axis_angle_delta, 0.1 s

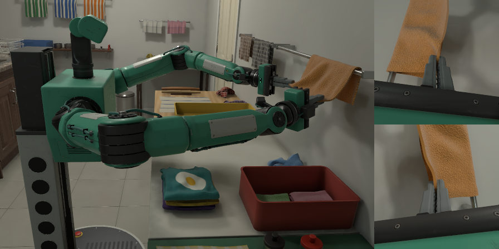R 786 -370 383, 87 46 15, -17 -1 99, 3. L 791 -157 381, 58 -81 4, 6 0 -100, 3. Base. Camera 315 -1192 610, 11 93 -34, 99 -10 3

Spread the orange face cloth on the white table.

right position: -0.6 0.3 0.3; rotation: -0.02 0.95 -0.31 4.8; gripper: 0.3
left position: -0.8 0.2 0.3; rotation: -0.01 1.00 -0.06 8.1; gripper: 0.3
base: 0.0 0.0 0.0
